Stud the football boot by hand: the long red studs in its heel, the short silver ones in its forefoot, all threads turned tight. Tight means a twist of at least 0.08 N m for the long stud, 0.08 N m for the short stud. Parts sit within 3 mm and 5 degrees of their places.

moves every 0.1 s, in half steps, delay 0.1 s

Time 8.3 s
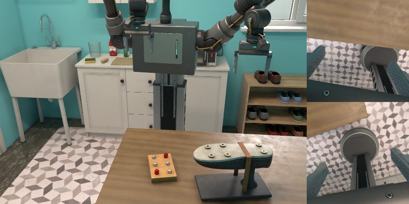C524 R480584573500600500402500521110e435498623 L597595526500600500402500521110e625519582

hold
B500500497
B501500490
B501500479
R496500499 L496500499 B501500468
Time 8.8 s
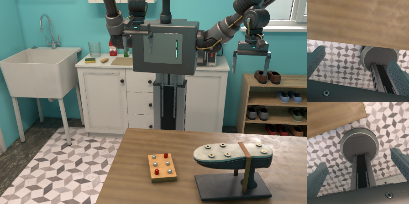C524 R479584573500600500403500523110e435498624 L594595524500600500403500524110e624519581

B502500458
R496500501 B503500450
L496498499 B503500443
B503500436
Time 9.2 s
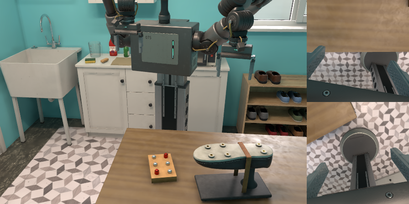C524 R466584578500600500407500536110e430498633 L574595514500600500407500537110e612519567

R499500502 L498500499 B503500429
B504500426
B504500424
B504500421
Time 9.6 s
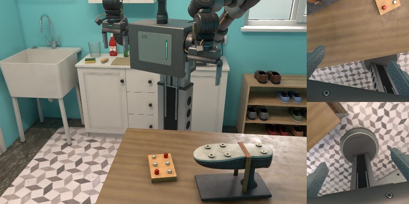C524 R449584590500600500417500556110e426498651 L539595503500600500417500556110e590519548

B504500422
B504500422
B504500425
B503500430
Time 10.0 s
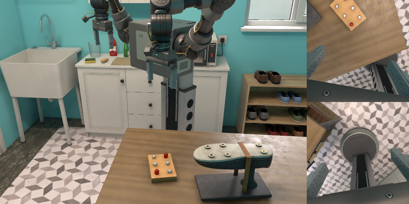C524 R433584606500600500433500574110e425498671 L500596501500600500433500574110e560519532

B503500435
B503500443
B503500449
B502500459
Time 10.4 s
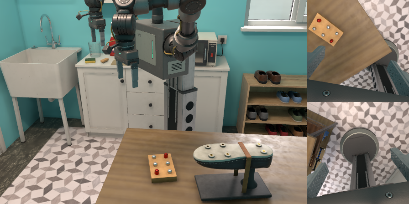C524 R423584622500600500448500585110e428498688 L470595506500600500448500585110e532519525

L502500501 B502500469
L504500499 B501500479
B500500489
R503500497 L504500499
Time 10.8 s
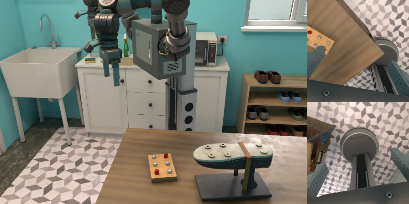C524 R420584630500600500455500590110e431498696 L456596510500600500456500590110e518519523

hold
hold
hold
hold
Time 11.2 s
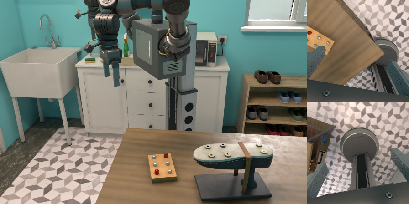C524 R420584629500600500456500590110e431498696 L457596509500600500456500590110e518519523

hold
hold
L502502499500498500460
L514516496500490500460
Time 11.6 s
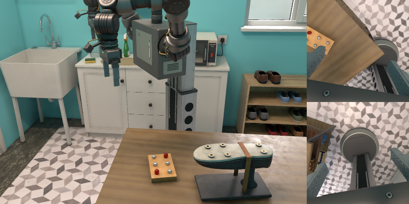C524 R420584629500600500456500590110e431498696 L457595510500600500456500590110e518519523

L527536493500478500460
L543556487500462500460
L557572483500452500460e550536469
L564580481500448500461e554540470
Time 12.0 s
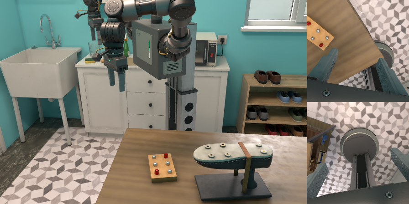C524 R420584630500600500456500590110e431498696 L463605507500600500438500578061e523524519

L561576482500448500500
L550568485500454500500
L538558490500462500500
L524548494500472500500
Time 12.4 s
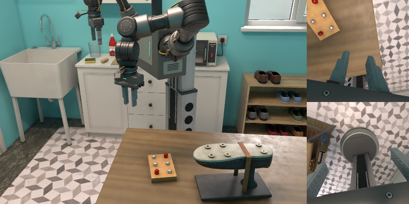C524 R420584629500600500456500590110e431498696 L474619504500600500416500555029e534533512

L511536497500480500500e512542479
L502518499e505532483
L500506500500496500500e502514492
hold
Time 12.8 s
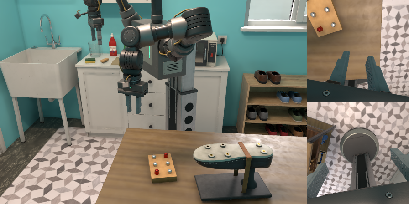C524 R420584629500600500456500590110e431498696 L478627503500600500409500541029e537542507

hold
hold
hold
L516514496500514500500e510502501
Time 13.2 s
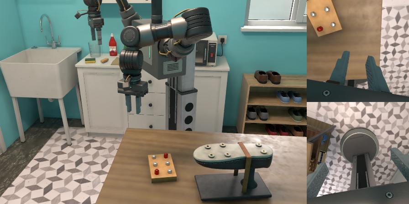C524 R420584629500600500456500590110e431498696 L477627503500600500408500540029e537542507

L532532490500530500500e525508501
L552552486500546500500e538518498
L566564481500556500500e549530495
L572570479500560500500
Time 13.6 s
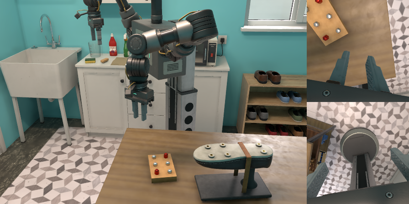C524 R420584629500600500456500590110e431498696 L484633501500600500418500558029e542544507

L573572477498562499500
L572574479498564499500e554546499
L570570480498562499500e548534505
L561560484498554499500e536526506
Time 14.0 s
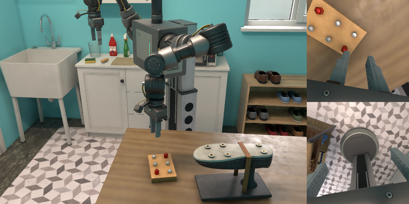C524 R420584629500600500456500590110e431498696 L499649496500600500452500588029e554555506

L547554486500546500500
L529544492501534498500
L514534496498522499500
L504518499498512499500
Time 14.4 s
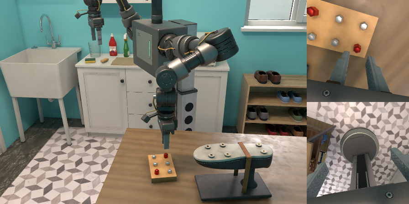C524 R420584629500600500456500590110e431498696 L509662493500600500486500599029e560560506

hold
hold
hold
L500500500
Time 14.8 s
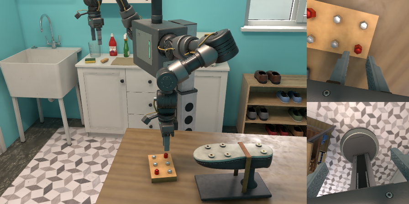C524 R420584629500600500456500590110e431498696 L510663493500600500490500599029e560561506

L498510499
L498524499
L500536500
L500542500
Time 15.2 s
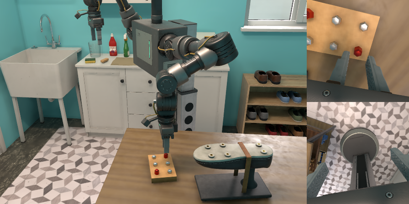C524 R420584629500600500456500590110e431498696 L509666493500600500490500599029e560563505

L500538500
L500530500
L499516502
L499506502
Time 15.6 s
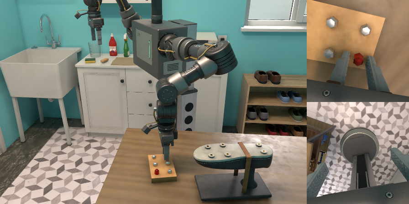C524 R420584629500600500456500590110e431498696 L509674493500600500490500599029e560571504

hold
hold
L500500500502498501480
hold
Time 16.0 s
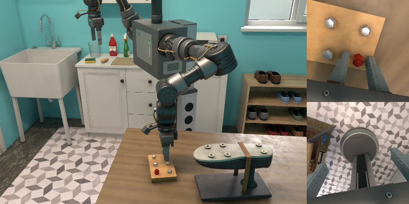C524 R420584629500600500456500590110e431498696 L509674493500600500490500599029e560572504

L500498500500500500500
hold
hold
L500500500
hold
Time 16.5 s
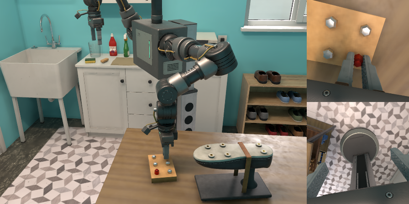C524 R420584629500600500456500590110e431498696 L509674493500600500489500599015e560572504

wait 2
L499488502500476500500
L499476502500450500500
L500460500500426500500
L502444499500412500500
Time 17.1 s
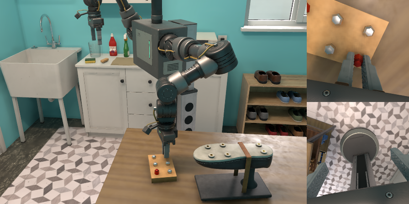C524 R420584629500600500456500590110e431498696 L509673493500600500477500597015e560570504

L516420494500422500500
L537402488500440500500
L567412475502448501500
L593430466502448501500
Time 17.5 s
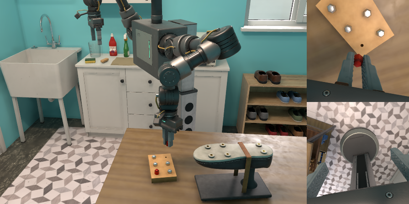C524 R420584629500600500456500590110e431498696 L513656491500600499425500566015e563556509

L605446459500450500500
L610452456501450498500
L610454456501450498500
L606452457501450498500
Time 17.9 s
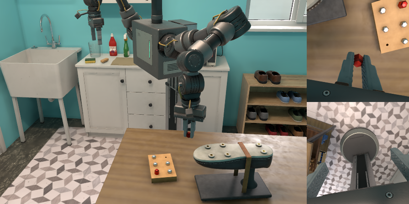C524 R420584629500600500456500590110e431498696 L534643483500600500406500534015e573542521

L608450458500450500500
L608450458498450499500
L607452460499450498500
L607452460501450498500
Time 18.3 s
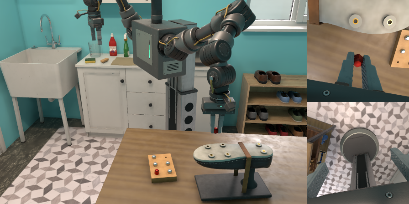C524 R420584629500600500456500590110e431498696 L557632474499600500400499497015e579538528

L606454457501450498500
L603458459501452498500
L589482465499458498500
L568512473498464499500
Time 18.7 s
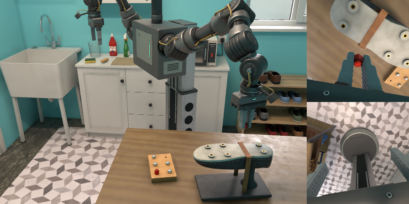C524 R420584629500600500456500590110e431498696 L580622465500600501408500460015e577537527

L540532484500472500500
L515536492501482498500
L502524499501492498500
hold
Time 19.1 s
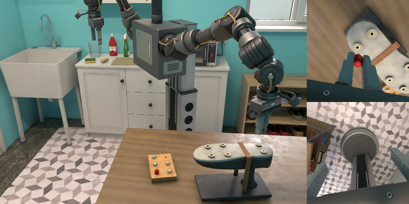C524 R420584629500600500456500590110e431498696 L590627460500600500419500442015e577544523

hold
L499498502498500499500
L500500500
hold
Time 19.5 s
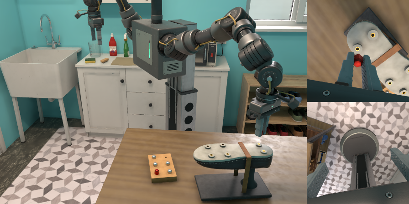C524 R420584629500600500456500590110e431498696 L590628461500600500419500441015e578545523

L500502500502498501500
L500512500502490501500
L500524500500482500500
L502528501500484500500
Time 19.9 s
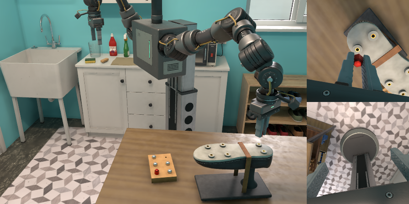C524 R420584629500600500456500590110e431498696 L590629461500600501421500438015e578546522

L502526501500488500500e505510497
L500520500
L500512500
L500508500
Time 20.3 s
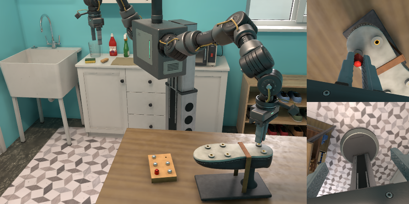C524 R420584629500600500456500590110e431498696 L590635460500600501427500431015e580549522

L499506502
L499504502
L500504500
hold
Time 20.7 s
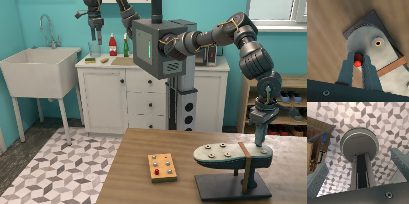C524 R420584629500600500456500590110e431498696 L590636461500600500427500431015e580550522

hold
hold
L500502500500546500500
L500504500500594500500
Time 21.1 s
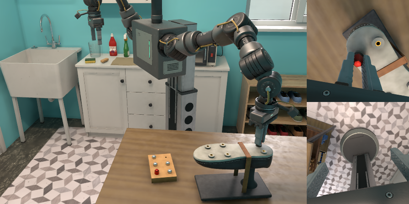C524 R420584629500600500456500590110e431498696 L590636461500600500427500431015e580550521

L500504500500612500500
L500504500500614500500
L500504500500616500500
L500504500500614500500
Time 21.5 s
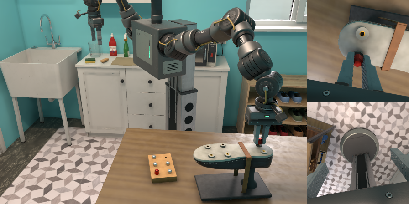C524 R420584630500600500456500590110e431498696 L590636461500600500401500511015e577545522

L500504500500614500500e472476496
L500504500500616500500
L500504500500614500500
L500504500500614500500
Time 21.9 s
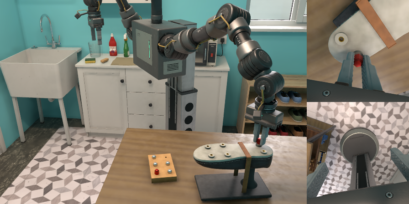C524 R420584630500600500456500590110e431498696 L590636461500600500442500581015e572540521

L502504501500616500500
L502504501500614500500
L502504499500614500500
L502504499500614500500
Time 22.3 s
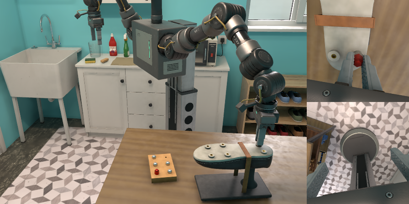C524 R420584630500600500456500590110e431498696 L590637461500600500522500598015e567538520

L502504499500616500500
L502504499500616500500
L501504498498614499500
L501504498498614499500e470506481
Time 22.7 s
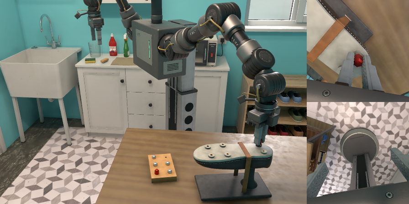C524 R420584630500600500456500590110e431498696 L590637461500600501582500557015e562537517

L501504498500616500500
L501504498500616500500
L501504498500614500500
L501502498500616500500
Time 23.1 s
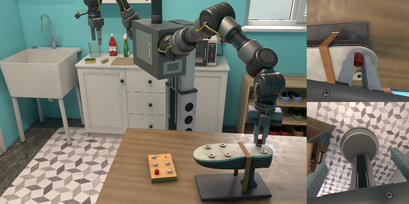C524 R420584629500600500455500590110e431498696 L590637461500600500597500477015e556538514

L501502498500614500500
L501500498500616500500
L501500498500616500500
L501498498500608500500
